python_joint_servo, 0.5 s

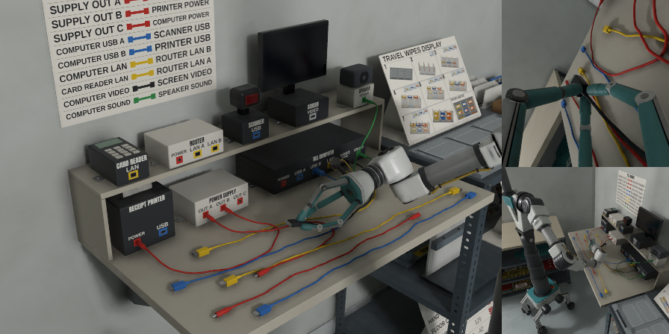R joints -19 56 -14 85 -26 50 -122, 458 -300 917, 54 80 -25, -14 -21 -97, 6, tips 0 -12 200, 8 4 201, -7 4 201. Torso joints 482. Base. Camera 107 860 1621, 35 -84 -42, -93 -38 -1
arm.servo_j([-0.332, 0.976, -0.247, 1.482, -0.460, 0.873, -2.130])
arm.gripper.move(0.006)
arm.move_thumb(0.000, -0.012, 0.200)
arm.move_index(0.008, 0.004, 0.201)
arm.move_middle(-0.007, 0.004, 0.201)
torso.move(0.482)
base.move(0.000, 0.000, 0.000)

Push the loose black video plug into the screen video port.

arm.servo_j([-0.479, 0.968, -0.122, 1.614, -0.438, 0.725, -2.108])
arm.gripper.move(0.000)
arm.move_thumb(0.000, 0.001, 0.197)
arm.move_index(0.002, -0.008, 0.196)
arm.move_middle(-0.006, -0.005, 0.199)
